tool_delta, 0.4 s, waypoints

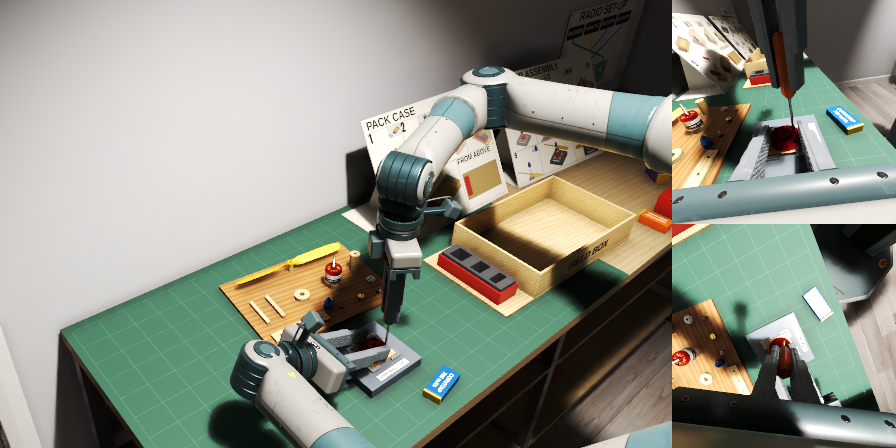R 125 710 804, 1 100 0, 12 0 -99, 17. L 99 787 802, 70 37 61, 66 0 -75, 45. Base. Camera 835, 3 56 83, 100 -5 0

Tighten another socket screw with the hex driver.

R499500502499500616483 L499500500500500500500 B500500500
